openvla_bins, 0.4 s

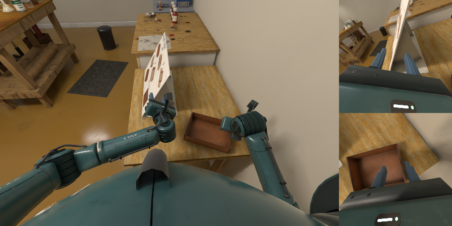R 258 69 598, 18 19 97, 94 27 -22, 49. L -53 -65 625, -20 -58 79, 86 28 43, 50. Base. Head -5 50. Camera 605, 0 -64 -77

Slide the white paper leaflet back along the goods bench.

94 118 123 128 128 128 163 128 128 128 128 128 128 116 128 128 128 128 128
